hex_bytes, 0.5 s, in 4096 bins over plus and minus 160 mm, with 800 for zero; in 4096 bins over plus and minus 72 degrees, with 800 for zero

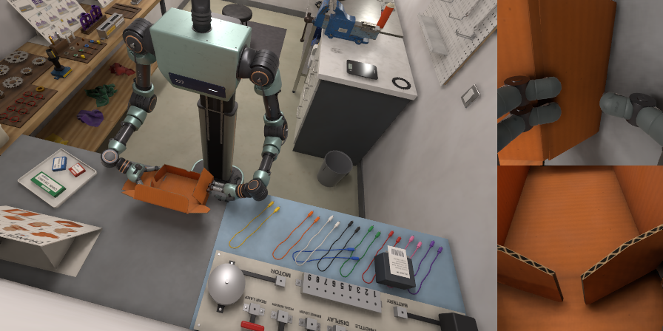R -308 1043 569, 85 47 -24, -26 -1 -96, 126, tips 0 -91 136, 12 76 144, -12 76 146. L -61 1013 521, -79 58 19, 56 82 -14, 30, tips 0 24 130, 12 -23 131, -12 -23 131. Base. Camera 1914, 8 83 56, 99 -10 0

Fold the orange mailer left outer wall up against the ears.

8038008038008008000008008858208008817E680077D81E8056AF8FD6BE8057FABDC8008008008007E58148007E7817800800800
